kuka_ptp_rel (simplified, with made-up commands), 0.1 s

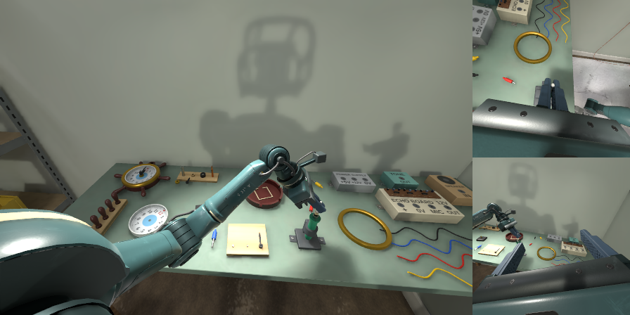R joints -6 25 65 144 -81 80 -40, 323 -340 378, 87 48 -7, 47 -80 37, 110. L joints 40 10 -28 91 -124 85 -34, 533 1 163, 21 -67 -72, -96 -29 0, 4. Torso joints 398. Base. Head 28 34. Camera 108 42 566, 73 39 -55, 47 -88 0

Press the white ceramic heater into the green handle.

L: PTP_REL {A1 -0.18, A2 0.03, A3 -0.09, A4 -0.13, A5 -0.04, A6 -0.27, A7 -0.19}
L: GRIP(0.2)
